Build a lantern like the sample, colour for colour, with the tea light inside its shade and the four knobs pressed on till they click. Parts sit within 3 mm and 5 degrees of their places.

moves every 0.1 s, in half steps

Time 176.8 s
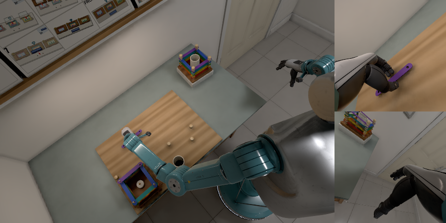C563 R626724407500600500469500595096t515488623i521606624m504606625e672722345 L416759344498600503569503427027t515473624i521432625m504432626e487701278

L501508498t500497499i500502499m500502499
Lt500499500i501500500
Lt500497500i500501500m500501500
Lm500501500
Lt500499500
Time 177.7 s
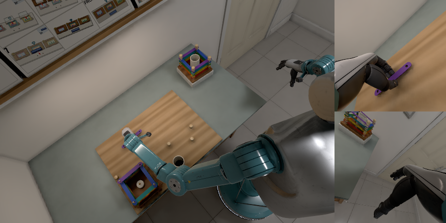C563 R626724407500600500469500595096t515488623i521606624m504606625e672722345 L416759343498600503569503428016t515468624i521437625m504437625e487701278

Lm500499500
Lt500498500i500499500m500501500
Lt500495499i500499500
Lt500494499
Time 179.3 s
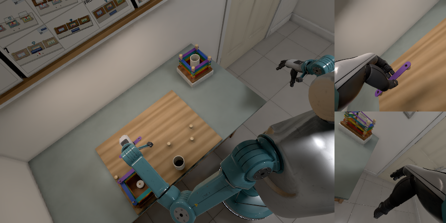C563 R626724407500600500469500595096t515488623i521606624m504606625e672722345 L424733321496600503567505426015t515468624i521437625m504438625e491696253

L533454405499502497500
L534460403498504499500
L535466401498504499500
L536472400
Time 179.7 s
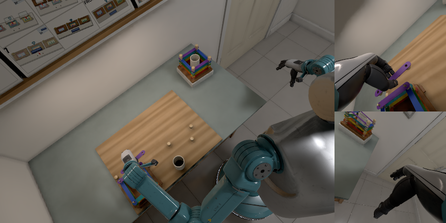C563 R626724407500600500469500595096t515488623i521606624m504606625e672722345 L432724301497600503565504424015t515468624i521437625m504438625e502695240

L536478397499504497500
L536484397
L537492398500502500500
L533506409500502500500
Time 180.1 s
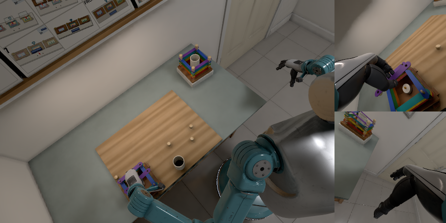C563 R626724407500600500469500595096t515488623i521606624m504606625e672722345 L440721279496600503564505423015t515468624i521437625m504438625e515695230

L527516425
L517524451498502499500
L508526477
L503518492
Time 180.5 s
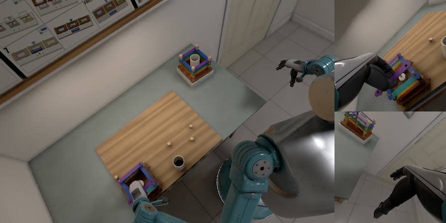C563 R626724407500600500469500595096t515488623i521606624m504606625e672722345 L443726270497600503563504422015t515468624i521437625m504438625e523695228

L499506497
hold
hold
hold
L502512497500504500500
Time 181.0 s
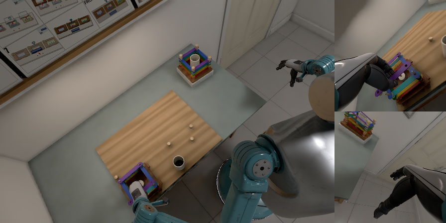C563 R626724407500600500469500595096t515488623i521606624m504606625e672722345 L443726270497600502562504422015t515468624i521437625m504438625e523696228

L503524495500508500500
L502524497501508498500
L501518498
L500516500500500500500
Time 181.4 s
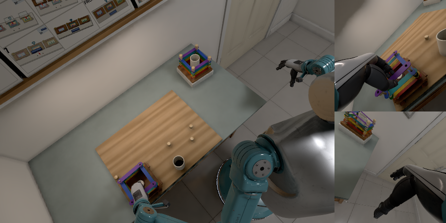C563 R626724407500600500469500595096t515488623i521606624m504606625e672722345 L443731269498600503559504419015t515468624i521437625m504438625e523696228

L500516500
L500510500
hold
hold
hold
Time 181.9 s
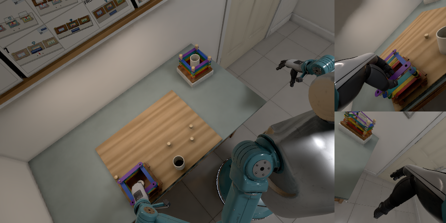C563 R626724407500600500469500595096t515488623i521606624m504606625e672722345 L443733269498600503559504420015t515468624i521437625m504438625e524697229

L502510501
L502518501499500502500
L500518500
L498512499
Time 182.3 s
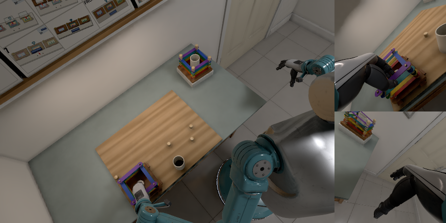C563 R626724407500600500469500595096t515488623i521606624m504606625e672722345 L443736269497600503559504420015t515468624i521437625m504438625e525698229

L500506500
hold
hold
hold
L500502500t500498500i500501500m500501500
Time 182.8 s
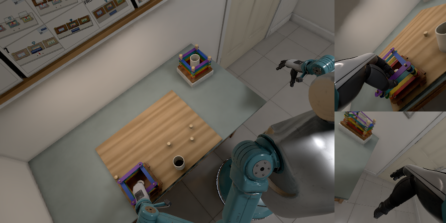C563 R626724407500600500469500595096t515488623i521606624m504606625e672722345 L443736269497600502559504420015t515468624i521437625m504438625e525699229

L500500500t501500500i500501500m500501500
L502488501t500501500i500499500m500499500
L507476507500502500500t500502500i500498500m500498500
L529476526500508500500t500502500i500497500m500497500
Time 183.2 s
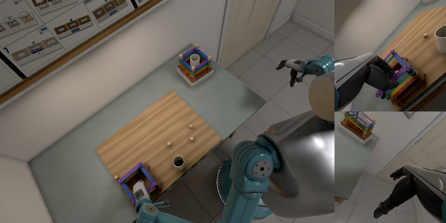C563 R626724407500600500469500595096t515488623i521606624m504606625e672722345 L445733271497600502558504419018t516470625i521436625m504437625e525698229

L552482545501514498500t500504500i500496500m500496500
L569490559501518498500t500509500i500491500m500491500
L574494567501520498500t500514500i500486500m500486500
L577500569500520500500t500517500i500482500m500483500
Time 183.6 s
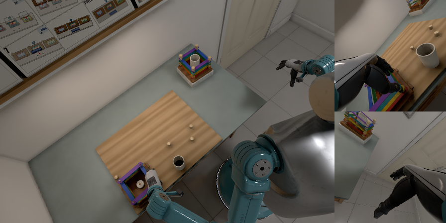C563 R626724407500600500469500595096t515488623i521606624m504606625e672722345 L459731284498600503547504412042t516481625i521424625m504424625e530699228

L579504570501520498500t500518500i500482500m500483500
L577506569501520498500t500516500i500485500m500485500
L575508568501518498500i500492500e523518512
L566512559501516498500
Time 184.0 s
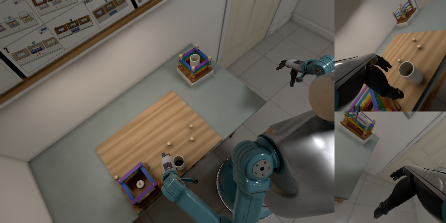C563 R626723407500600500469500595096t515488623i521606624m504606625e672722345 L476733298498600503535504406077t515499625i521407625m504407626e536702230

L553514546501514498500
L537514531501510498500
L521514519503506499500e502496497
L509508508
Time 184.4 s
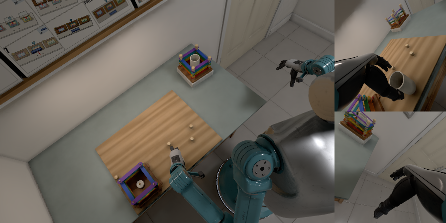C563 R626724407500600500469500595096t515488623i521606624m504606625e672722345 L483736304499600504528504404078t515500625i521407625m504407626e538703231

hold
hold
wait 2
L499518502498500499500t500496500i500505500m500505500
L499532502e497496498
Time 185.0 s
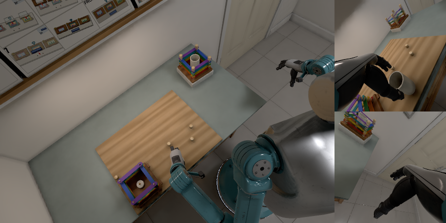C563 R626724407500600500469500595096t515488623i521606624m504606625e672722345 L483737304499600504528504404076t515499625i521408625m504408626e538703231

L499528502i500505500m500505500e495488490
L500516500t500497500i500505500m500505500e495486490
L500508500t500497500i500505500m500505500
Lt500497500i500505500m500505500
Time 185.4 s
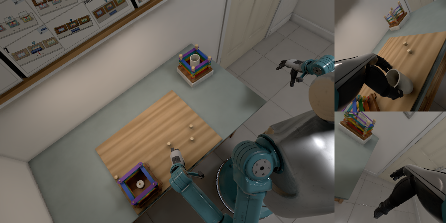C563 R626723407500600500469500595096t515488623i521606624m504606625e672722345 L483742305500600504528504404065t516495625i521415625m504415626e538701229

Lt499496500i500505500m500505500
Li500505500m500505500
Lt500496500i500505500m500505500
Lt500497500i500505500m500506500
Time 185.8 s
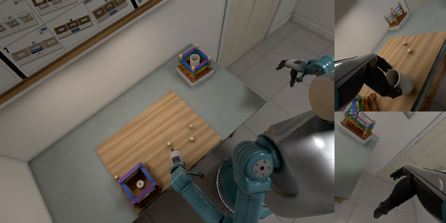C563 R626724407500600500469500595096t515488623i521606624m504606625e672722345 L483742305499600504528504404055t515491625i521421625m504421626e538701229

Lt500496500i500505500m500506500
Lt500501500i500499500m500502500
Lt500495499i500502499m500501499
Lt501488499i500506499m500503499
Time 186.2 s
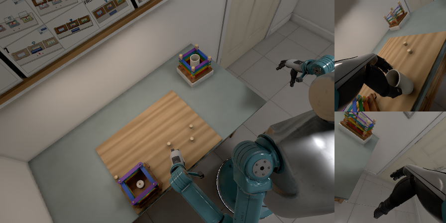C563 R626724407500600500469500595096t515488623i521606624m504606625e672722345 L483742305499600504528504404052t515490624i521423625m504424625e538701229

Lt501483498i499510498m500505498
Li499510499
Lt500483498i499511498m500508498
Li500511499
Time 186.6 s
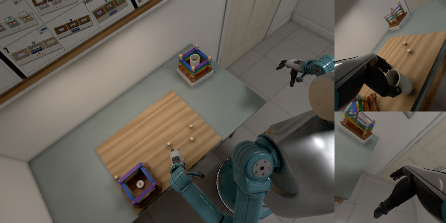C563 R626724407500600500469500595096t515488623i521606624m504606625e672722345 L483742305500600504528504404049t515488624i521424625m504424625e538701229

L500492500
L498480499m501507499
L487462494499494502500
L471442486500486500500
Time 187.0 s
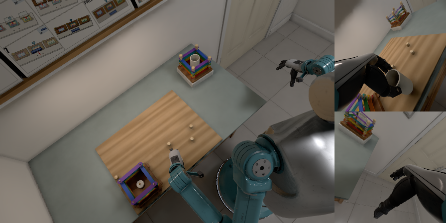C563 R626724407500600500469500595096t515488623i521606624m504606625e672722345 L481736304499600503531504405049t515488624i522424625m504424626e536700228

L453430477500478500500
L434428469500472500500
L423430465500466500500
L418434461500464500500
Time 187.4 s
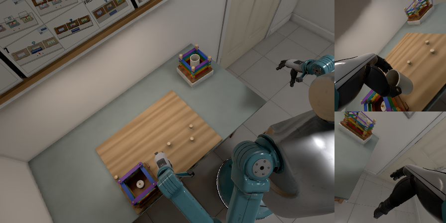C563 R626724407500600500469500595096t515488623i521606624m504606625e672722345 L466720297498600503552504414049t515488624i522424625m504424626e528696227

L415442459500462500500
L413448461499462502500
L413454461499462502500
L413462458499460502500
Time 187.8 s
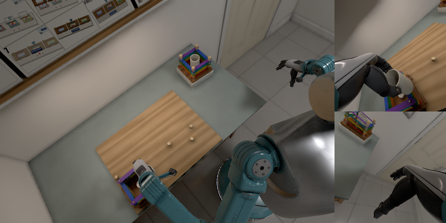C563 R626724407500600500469500595096t515488623i521606624m504606625e672722345 L448709288498600503574503432049t515488624i522424625m504424626e517692227

L418474461499462502500
L427490465499466502500
L444506473499474502500
L465518484499486502500
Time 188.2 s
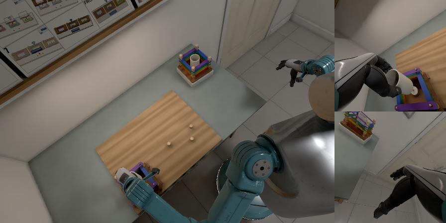C563 R626724407500600500469500595096t515488623i521606624m504606625e672722345 L433708281497600502587503451049t515488624i522424625m504424626e509689230

L485522493499494502500
L495514497
hold
hold
hold
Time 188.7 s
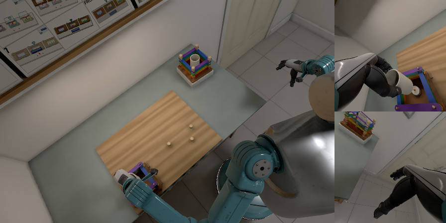C563 R626724407500600500469500595096t515488623i521606624m504606625e672722345 L432710281497600501588504452049t515488624i522424625m504424626e509690230

hold
L500514500501500498500
L500532500
L500552500499500497500
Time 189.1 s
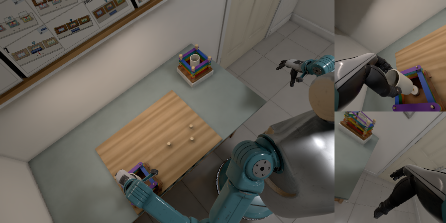C563 R626724407500600500469500595096t515488623i521606624m504606625e672722345 L432715281498600502588503452049t515488624i522424625m504424626e510691230

L500566500t502483498
L500572500
L500570500
L500558500
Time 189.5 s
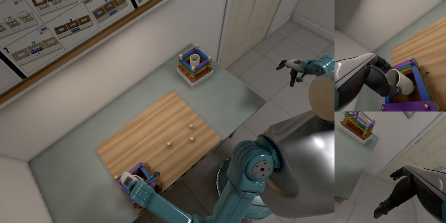C563 R626724407500600500469500595096t515488623i521606624m504606625e672722345 L432730281498600501588502452049t516489624i522424625m504424626e514696232

L500544500
L500528500
L500518500
L500512500
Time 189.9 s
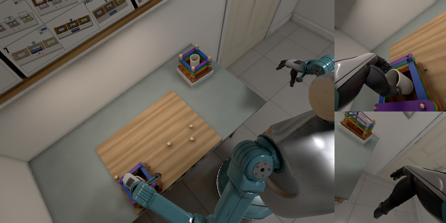C563 R626724407500600500469500595096t515488623i521606624m504606625e672722345 L432736281498600501588502452049t516489624i522424625m504424626e516699233

L500510500
hold
hold
hold
L500502500t500491499i499505499m500503499
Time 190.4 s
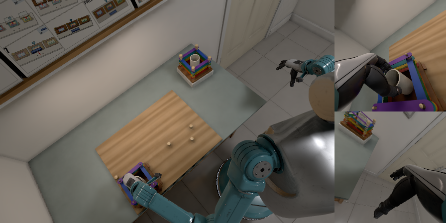C563 R626724407500600500469500595096t515488623i521606624m504606625e672722345 L432737281498600501588502452049t516489624i522424625m504424626e516699234

Lt499500500i500501500m500501500
Lt500501500i500499500m500499500
L500498500t500501500i500498500m500498500
L500496500t500501500i500497500m500497500
L500494500t500502500i500497500m500497500
